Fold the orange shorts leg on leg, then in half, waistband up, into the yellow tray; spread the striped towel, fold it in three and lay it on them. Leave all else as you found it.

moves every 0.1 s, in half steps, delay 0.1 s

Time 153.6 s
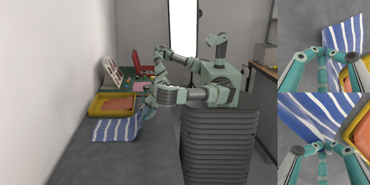C522 R512670630459591502481489597004t500490647i506505646m489503647e542594695 L510670576459591502411460478003t500512645i510500647m497494645e533605506

R554550498500500484500 L553548497500500484500
R551548498500500484500 L551548498500500484500e496530498
R548546498500500482500 L548548498498500483500
R546546498498500483500 L546546498498500483500
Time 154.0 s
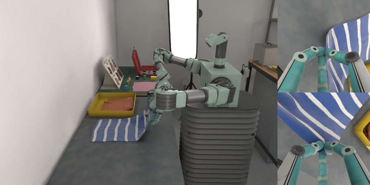C522 R521679629467594502480491598004t500491647i506505646m489503647e540600695 L518679576467594502408468478003t500512645i510499647m497494645e533611506

R546544498498500483500 L546546498498500483500
R544544499500500484500 L546542498500500484500
R543542497500500484500 L543542497500500484500
R541540499498500486500 L540540497498500486500
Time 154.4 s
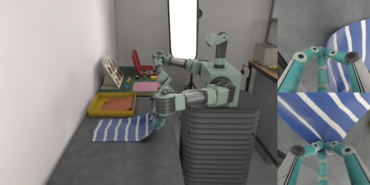C522 R529687629477597501479494598004t500491647i506505646m488503648e539606694 L526687576476597501405477479003t500512645i510499647m497494645e532616507

R540540497498500486500 L538540499498500486500
R537538500500500487500 L538538499500500487500
R536538498500500487500 L536536498500500487500
R534534500500500487500 L534534497500500487500
